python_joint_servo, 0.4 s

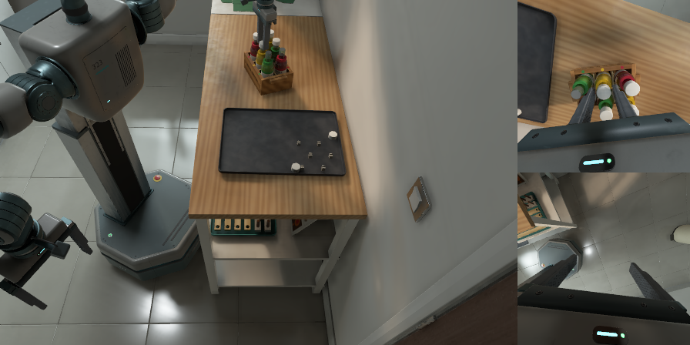R joints 5 102 5 113 105 -95 24, 414 -551 1151, 0 0 -100, 0 -100 0, 128. L joints 96 101 -90 119 -88 95 -111, 351 594 1047, 0 0 -100, -78 63 0, 43. Torso joints 763. Base. Camera 903 -629 1941, -24 54 -80, 89 45 4
right.servo_j([0.094, 1.781, 0.092, 1.977, 1.839, -1.657, 0.418])
right.gripper.move(0.128)
left.servo_j([1.672, 1.764, -1.571, 2.076, -1.541, 1.663, -1.941])
left.gripper.move(0.043)
torso.move(0.763)
base.move(0.000, 0.000, 0.000)

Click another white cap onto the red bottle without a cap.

left.servo_j([1.690, 1.752, -1.519, 2.069, -1.509, 1.727, -1.933])
left.gripper.move(0.049)
